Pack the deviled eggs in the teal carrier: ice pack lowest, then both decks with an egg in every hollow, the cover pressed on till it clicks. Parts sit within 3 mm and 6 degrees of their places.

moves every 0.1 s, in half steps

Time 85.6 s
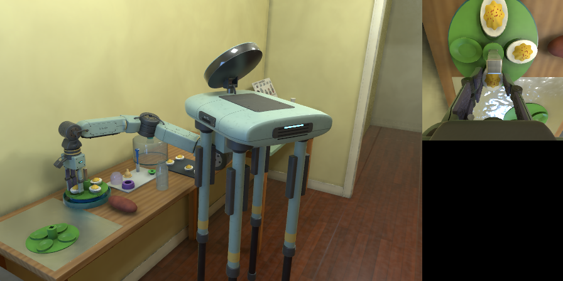C519 R364669582500600500586500449040e431618642

hold
hold
hold
hold
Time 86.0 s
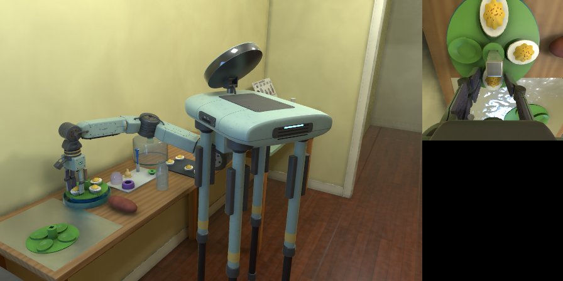C519 R364670582500600500586500449049e431618642

R500476500
R500450500500500500504
R504422501
R508406508
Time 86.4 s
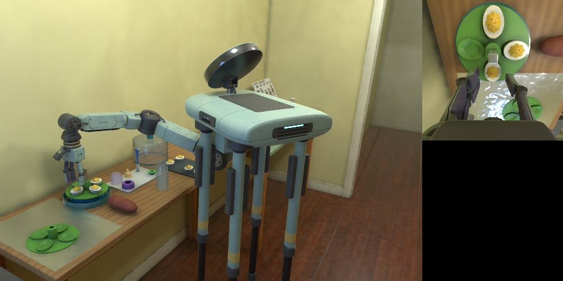C519 R365658582500600500586500449053e432614641

R517398523
R527402535500502500500
R540418551
R548430562
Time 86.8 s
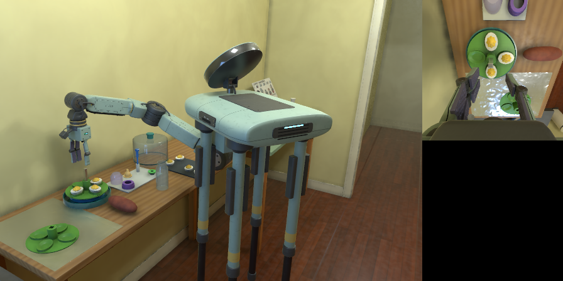C519 R371639591499600500586500448053e437605645

R558444575
R564458581
R564472583501502499500
R567480586
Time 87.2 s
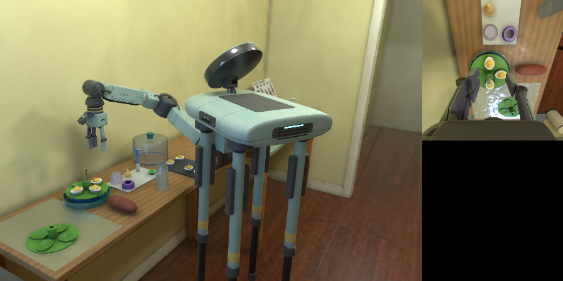C519 R384630608499600500585501448053e449599661

R569486586
R568490588
R569492589
R569494589500502497500
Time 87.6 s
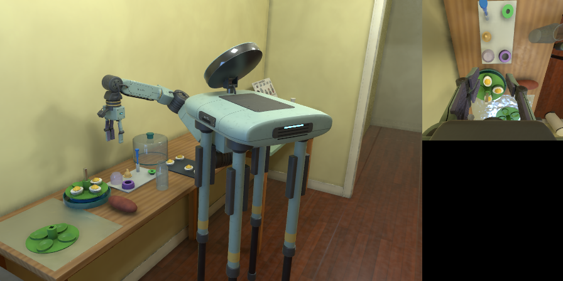C519 R397628624499600500585501447053e464598677

R569492589
R568492588
R569490586
R568488585
